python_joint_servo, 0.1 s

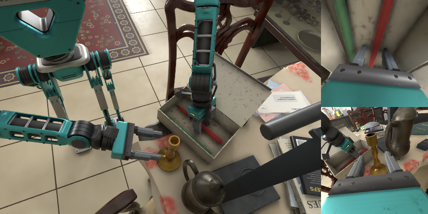R joints 65 2 -90 66 -128 2 16, 541 228 121, 40 89 -21, 91 -41 0, 58. L joints -63 128 20 92 89 -33 62, 491 433 19, 28 13 -95, -41 91 0, 47. Torso joints 145. Camera 724 136 662, -47 24 -85, 36 93 6
right.servo_j([1.140, 0.028, -1.572, 1.151, -2.241, 0.028, 0.282])
right.gripper.move(0.058)
left.servo_j([-1.098, 2.236, 0.349, 1.602, 1.550, -0.574, 1.088])
left.gripper.move(0.047)
torso.move(0.145)

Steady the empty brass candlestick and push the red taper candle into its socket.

right.servo_j([1.142, 0.022, -1.575, 1.145, -2.239, 0.027, 0.283])
left.servo_j([-1.102, 2.235, 0.348, 1.600, 1.548, -0.570, 1.088])
left.gripper.move(0.007)
